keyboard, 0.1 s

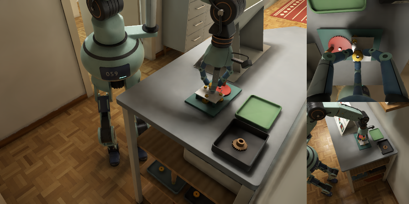R 199 437 598, 1 100 1, -96 1 -28, 29, tips 0 -22 146, 19 11 146, -20 11 146. Base. Camera 510, -1 65 76, 100 1 0

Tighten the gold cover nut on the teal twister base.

> q13 z2
